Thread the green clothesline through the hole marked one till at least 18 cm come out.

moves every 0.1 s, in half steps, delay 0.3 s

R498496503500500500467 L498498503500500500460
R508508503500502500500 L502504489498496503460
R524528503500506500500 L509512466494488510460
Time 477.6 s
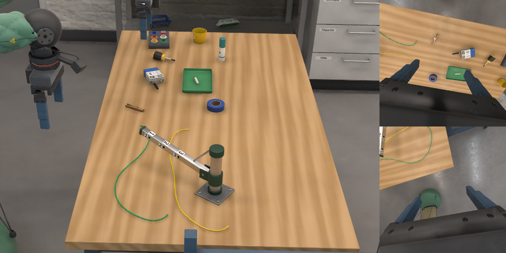C534 R425693552500600500492500400110e304637510 L470708706500600500508500600110e396670808

R544550501500508500500 L519524439490480520472
R560568502500512500500 L525534417488474528500e557528420
R568578504500514500500 L528538409487470529500e556530413
R568580504498514499500 L527536406487468529500e555540412
R567576506499514497500 L526534405485468528500e552548412
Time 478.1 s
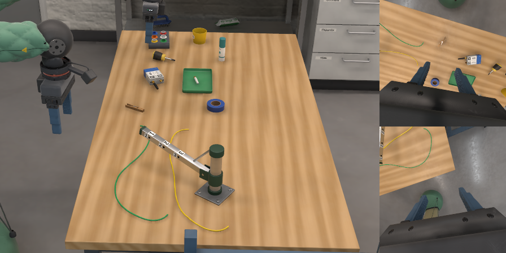C534 R432701552500600500488500401077e310637512 L473712696489599494496505600061e401672801

R567574506499514497500 L526532405484468530500e549550410
R565576505499514497500e596530524 L527532406485468528500
R568576504501514498500e595556510 L530534406485468528500
R568578504501514498500e595558514 L531534404485468528500
R566580503499514497500e594548527 L531534404485468528500
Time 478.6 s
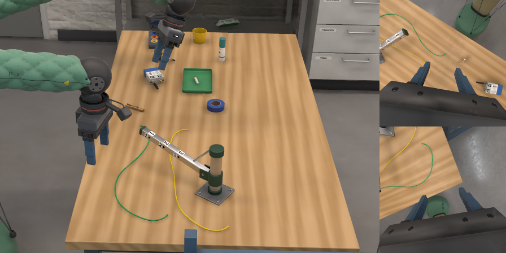C534 R452724552499600500474499403077e330639518 L482723669465590475464512592061e414681779

R560582506499512497500 L527536404484468530500
R548584506501510498500 L522540410483470527500
R537592504499510497500 L514552412483470527500e523604425
R527598502499510497500 L503562419486470527500e514610443
R517584503498508499500 L496560439489476521500e510602454
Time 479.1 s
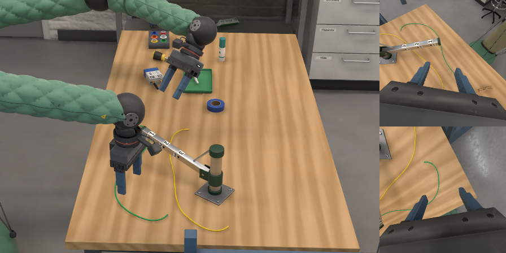C534 R470747553499600500463500407077e350650522 L491734642453574451435508576061e423695758

R509562501500506500500e537534516 L496544457492482514500e504582463
R503530502e536530510 L496522476495488509500
R498508503 L493506493
hold
hold
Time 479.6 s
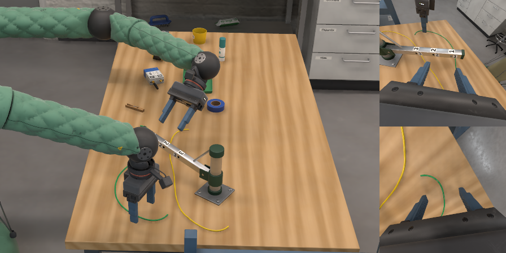C534 R476771553499600500456500410077e363659525 L492749623452558434419500559061e426720748

R499498502
hold
hold
R498492503
R495492504 L497494505
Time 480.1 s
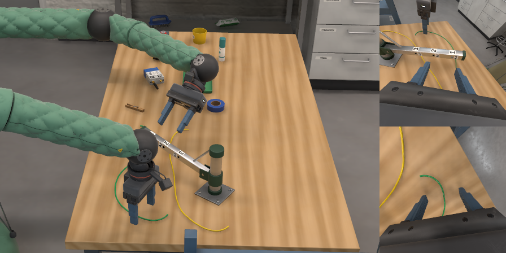C534 R476771553500600500456500410077e363660525 L491749623452557433419500558061e426720749

hold
hold
hold
R503498499498494499460
R507498500498486499460
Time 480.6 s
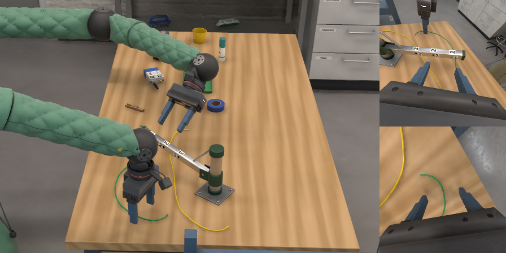C534 R476771553500600500456500410077e363660525 L491749623452557433419500558061e426720749

R510498499500478500460
R511500497500472500463
R514500497500472500500
R514500497500472500500
R514500497498470499500
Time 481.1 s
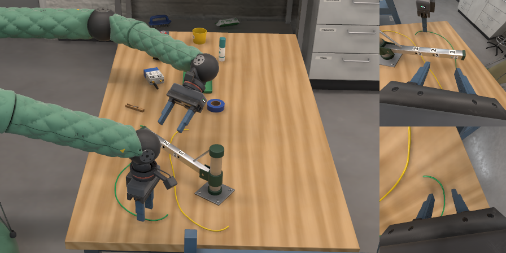C534 R478771552500600500470500404037e365662525 L492749623452557434419500558061e426720749

R511500497498472499500
R508500498500478500500
R507498500501486498500
R503496502501494498500
R499496502500498500500
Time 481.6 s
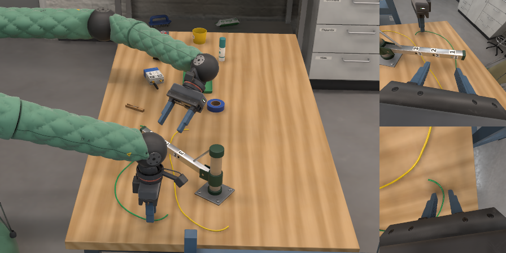C534 R482773551500600499494499400028e367666525 L492749623452557434419500558061e426720749

hold
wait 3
R497494501
hold
R496494502
hold
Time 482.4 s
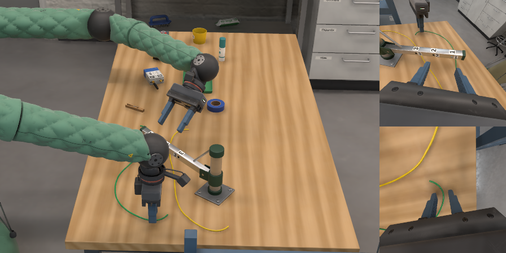C534 R483773551500600500499500400028e367667525 L492749623452557434419500558061e426720749

hold
R497496501498500499497
R497500501
R499504502500498500500
R499506502
R497506501
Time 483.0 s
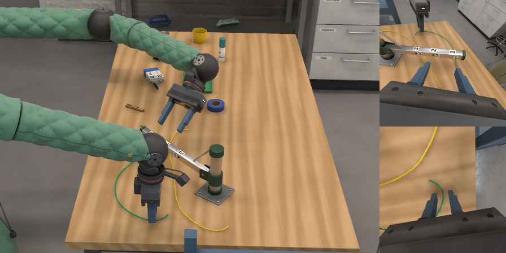C534 R483773551500600499499499400026e367667525 L492749623452557434419500558061e426720749

R496504502
R496504502
R497504501
R499504502
R498496503
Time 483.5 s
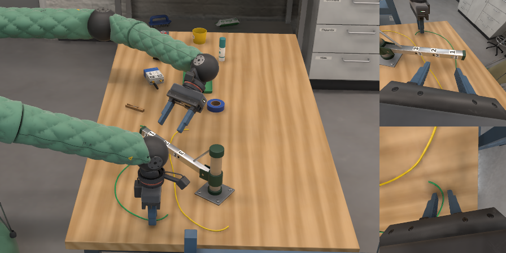C534 R483775551500600500500500400025e368668525 L492749623452557434419500558061e426720749

R499496502
hold
L496496502
hold
hold
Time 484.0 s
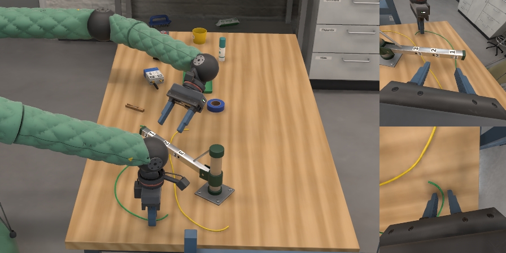C534 R483776551500600500500500400025e368668525 L492749623452557434419500558061e426720749

R497496501500500500476
hold
hold
hold
hold
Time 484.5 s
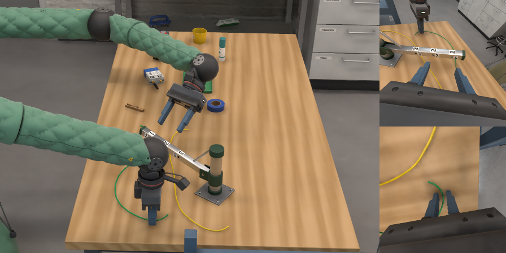C534 R483776551500600500500500400008e368668525 L491749623452557433419500558061e426720749

hold
R493478512499500497500
R487458525500496493500
R479442541502492489500
R470440552503490488500
R466452563502488485500
R462466573502488482500
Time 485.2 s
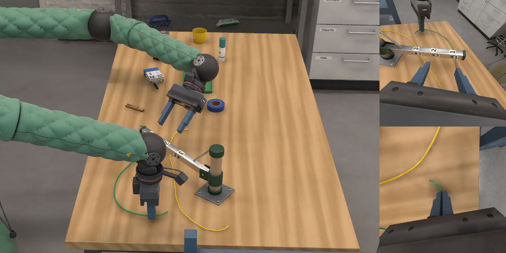C534 R482772553503600500501500400003e365666524 L491749623452557434419500558061e426720749

R461472575503488483500
R460472576504486482500
R461474579504484482500
R458474580504484482500
R458472580503486480500
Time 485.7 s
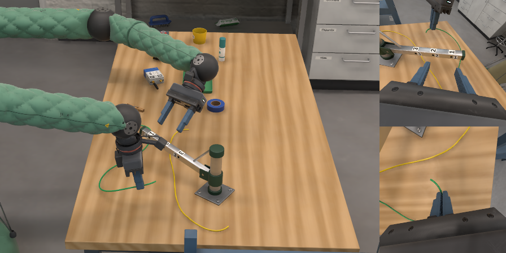C534 R473761571517598503512501401003e355657520 L491749624452557433419500558061e426720749

R464474577503488480500
R486482569503490488500
R505488560503492492500
R514494542500496496500
R514496527500498496500 L499498502
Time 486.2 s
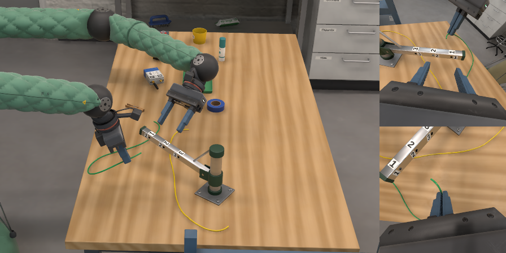C534 R463754592535593509526500403003e348650520 L491749623452557434419500558061e426720749

R505496515501498498500
hold
hold
L496496502
hold
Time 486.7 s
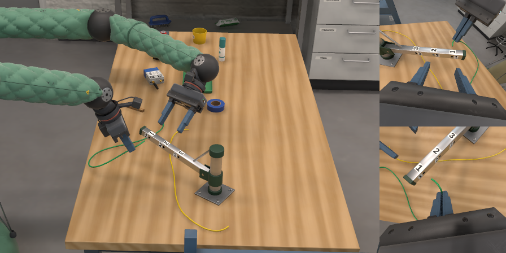C534 R465753602538592512530500405003e353648525 L492749623452557434419500558061e426720748

hold
R505498508
R508498514
R508498517e530518512
R509498515e530528505 L498496503
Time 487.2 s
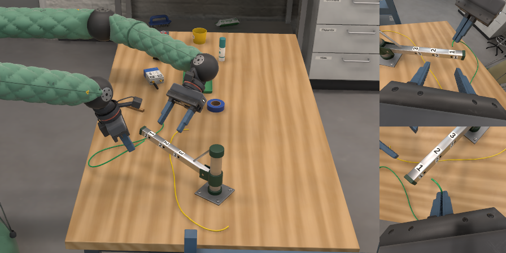C534 R465753602538592512530500405003e353648525 L491749624452557433419500558061e426720749

R504500509e526524504
Re518516504
hold
hold
R500496504
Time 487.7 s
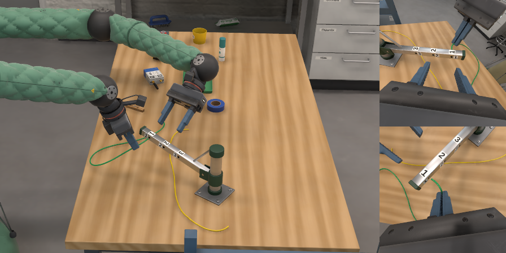C534 R468754605538592512530500405003e356650526 L491749623452557434419500558061e426720749

R503496507
R502496508
R502496508
R503498511
R503498511
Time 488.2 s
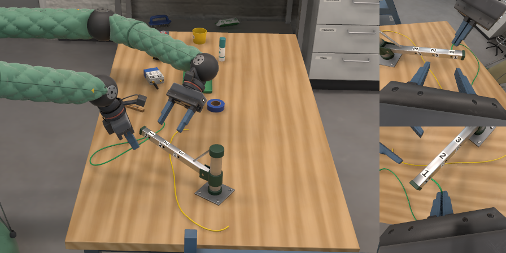C534 R468754605538592512530500405003e357650526 L491749624452557433419500558061e426720749

R504496512
R506496513
R506496513
R505496510
R505494510
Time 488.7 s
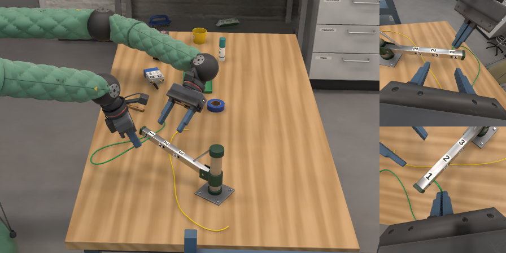C534 R470754608538592512530500405003e358649528 L491749623452557434419500558061e426720749

R504494509
hold
R500496504
hold
hold
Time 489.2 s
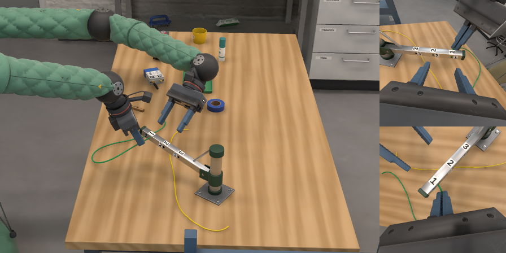C534 R472753610538592512530500405003e361649531 L491749623452557434419500558061e426720749

R499496502498496503500 L493500500500500500469
R499494502494490506500 L488500497
R502494501492482509500 L484502495
R503494502491476511500 L482504496
R503494502492474514500 L480506495
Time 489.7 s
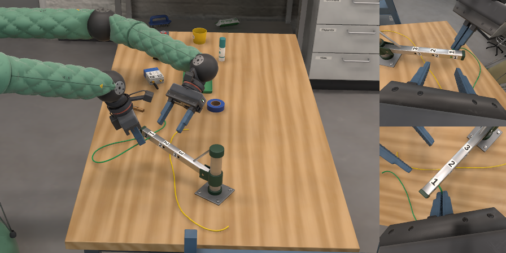C534 R472753611536592512532499405003e361649531 L491749623452558434419500558053e426720749

R503492502489474514500 L478504494
R503494502489474514500 L480502495
R503494502490476513500 L479502496
R503492502490476513500 L478504494
R502494504490476513500 L481504493
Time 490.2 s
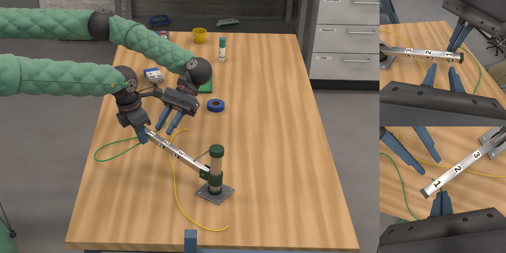C534 R474752610522597510553496415003e365653532 L486751621452558434419500558030e425722751

R502494504490474513500 L484502495e501510484
R503494502492476514500 L489500498e501508484
R501496503495486509500 L491498499498500499500e501510484
Re520520513 Le502510482
hold
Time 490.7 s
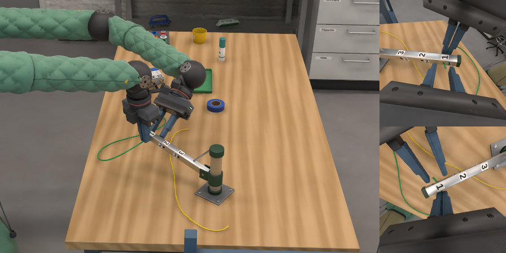C534 R475751611508600505573497431003e372655537 L482753619452558434419500558030e425723753

hold
hold
hold
L498498503500500500470
hold
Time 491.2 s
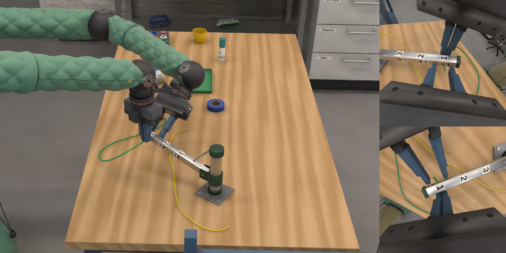C534 R475751611505600504575498434003e373656538 L481753619452557433419500558030e425722753

L499496502
hold
hold
hold
hold
hold
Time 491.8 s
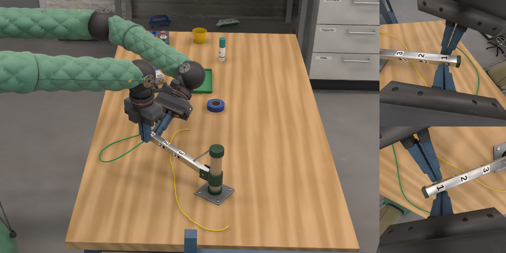C534 R475751611505600504575498434003e373656538 L481753619452557433419500558002e425722753

hold
hold
L496494502
hold
hold
hold
R498496503500500500522
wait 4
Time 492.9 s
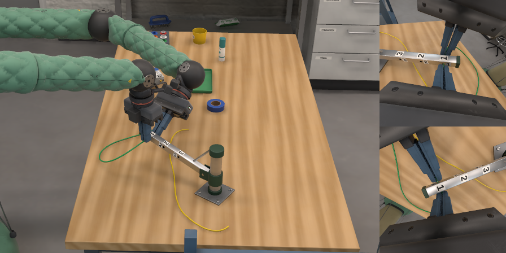C534 R475751611505600504575498434005e373656538 L481753619452557433419500558002e425722753

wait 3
L500496504
L500496507
R497490501 L501498510
R495476497 L505498515
R493460493 L514496523
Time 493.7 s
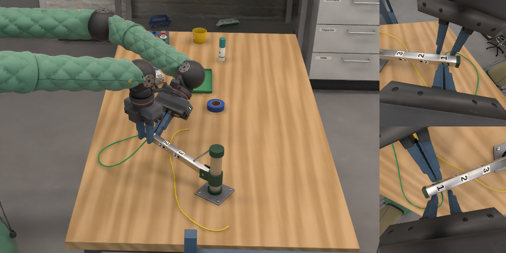C534 R475751611505600504575498434025e373656538 L481753619452557433419500558002e425722753

R489450491 L520494531
R484444483 L526500545504500498500
R480444476 L535508557512500491500e500490493
R476450474e485500486 L539510562517500487500e503476488
R475450473e483504485 L543510564518500485500e502476485
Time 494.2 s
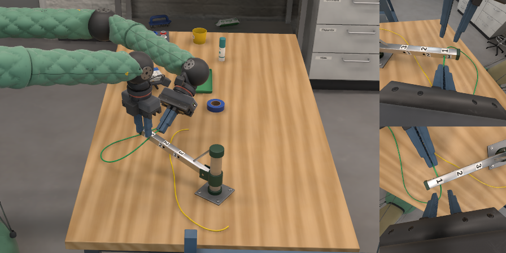C534 R474743608505600504575498434025e370653537 L485753625453558434419500558002e425723755

R476454471 L543514564520500487500e503488483
R480448471e501500498 L544510565519500488500e503482480
R480458476 L543516564517500487500e503486480
R483468482 L541516563517500487500
R489480491 L537518558515500491500
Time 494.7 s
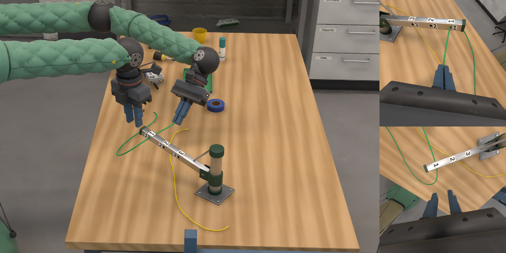C534 R468729600505600504575498434025e360649530 L498757642460573444419500558002e425716758

R494492499 L533526553512500491500
L532530548510500492500
L529532544509500494500
L526532542508500495500e506518468
L526532542506500494500e503516472
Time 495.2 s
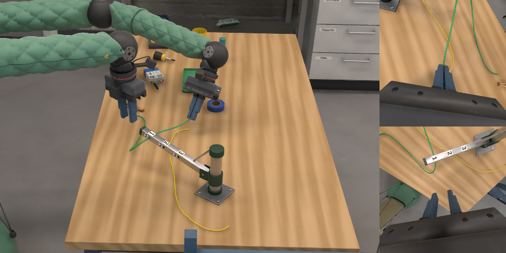C534 R465724597505600504575498434025e356648527 L509763657467583455419500558002e424713759

L519522533
L507508516
L500500504503500499500
L496496502
hold
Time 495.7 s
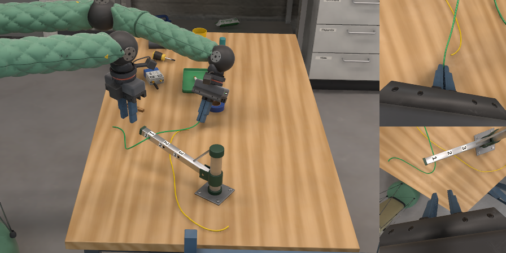C534 R465724597505600504575498434025e355648527 L516772667471586459419500558002e424715759

hold
hold
L497498501498500499540
L497498501498500499540
L496496502500500500540
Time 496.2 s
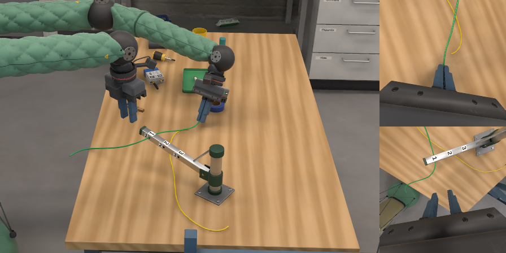C534 R465724597505600504575498434025e355648527 L516772667471587460419499558002e424714758

L496496502500500500523
hold
hold
hold
hold
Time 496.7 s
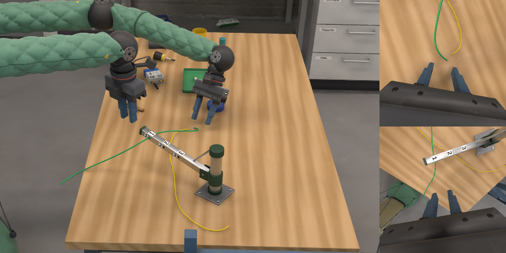C534 R465724597505600504575498434025e355648527 L516772667471587459419500558045e424714759

L499494502
L500478504
L500456507
L503434511
L504418512e506472464
L504412512e505466461
L504412512e503468462
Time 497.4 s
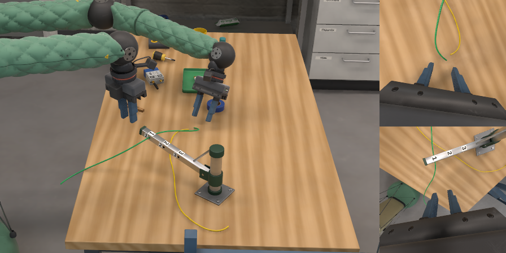C534 R465724597505600504575498434025e355648527 L517765668471587459419500558045e424711759

L503430511
L502452508
L500474504
L496490502
L496496502
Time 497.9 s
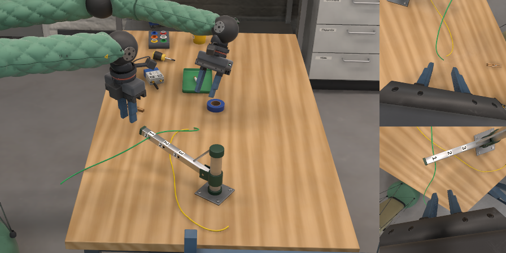C534 R465724596505600504575498434025e355648527 L518746670471587459419500558045e424702758

hold
hold
hold
hold
hold
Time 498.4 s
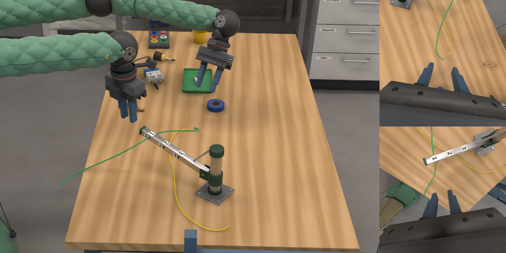C534 R465724597505600504575498434025e355648527 L519743671471587459419500558045e424700757

hold
hold
hold
hold
hold
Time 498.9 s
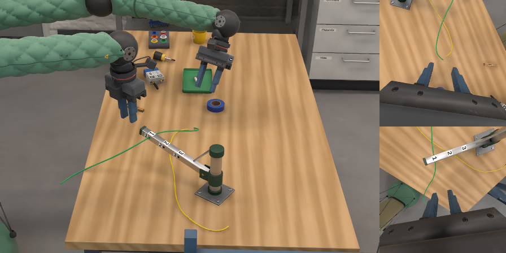C534 R465724597505600504575498434025e355648527 L519743671471587459419500558045e424700757

done
